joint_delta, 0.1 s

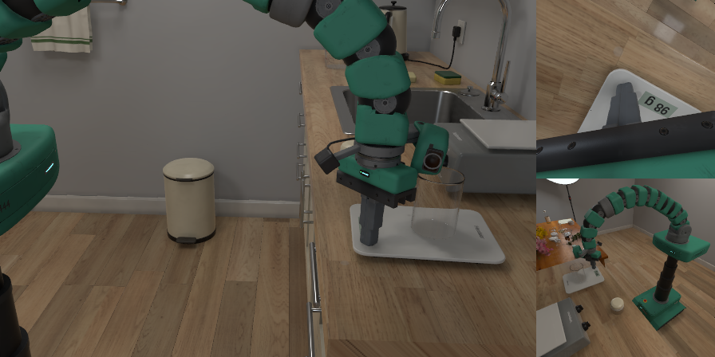R joints 22 21 -10 12 9 23 -47, 701 -106 31, -1 0 -100, -63 77 1, 0. Torso joints 400. Camera 572 -812 417, -3 92 -39, 100 4 1

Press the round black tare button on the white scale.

R499497501499501505499501
